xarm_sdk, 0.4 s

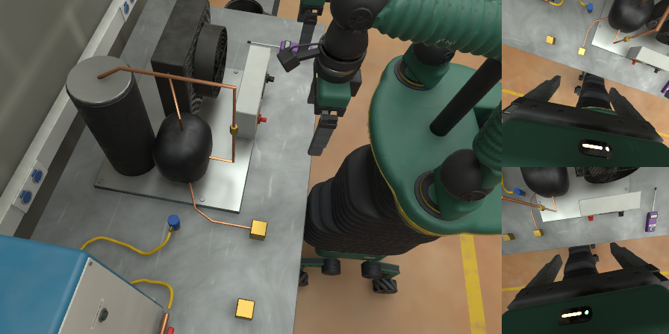R 430 -132 508, 0 0 -100, 0 -100 0, 110. L 416 174 559, 0 0 -100, 0 -100 0, 110. Camera 539 575 1097, -1 -48 -88, -100 -7 5
right.set_servo_cartesian([430.4, -131.9, 508.4, 180.0, 0.1, 0.0])
right.set_gripper_position(850)
left.set_servo_cartesian([415.8, 173.9, 559.0, -180.0, 0.1, 0.1])
left.set_gripper_position(850)

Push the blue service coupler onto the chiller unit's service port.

right.set_servo_cartesian([430.4, -131.6, 499.0, 180.0, 0.1, 0.0])
left.set_servo_cartesian([415.8, 174.2, 548.5, -180.0, 0.1, 0.0])
